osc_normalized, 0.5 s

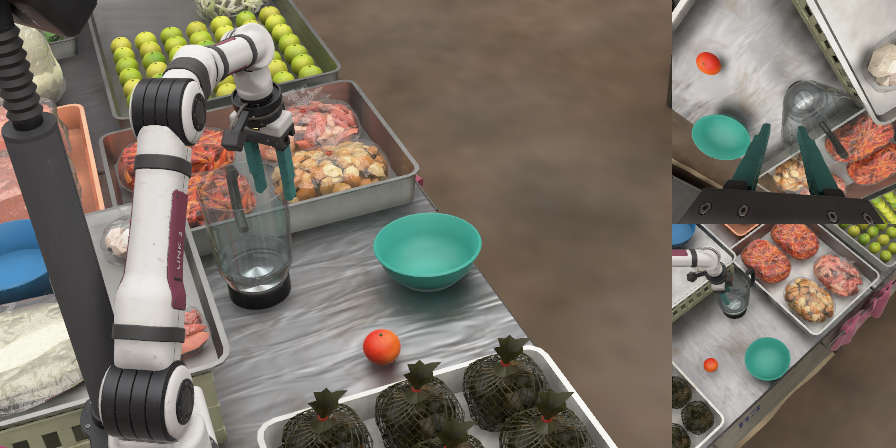R 242 447 220, 6 14 -99, -71 71 6, 39. Camera 35 -783 1000, 19 80 -57, 95 -29 -10

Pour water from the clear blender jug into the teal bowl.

[0.024, 0.053, -0.372, -0.003, -0.009, -0.002, 0.23]
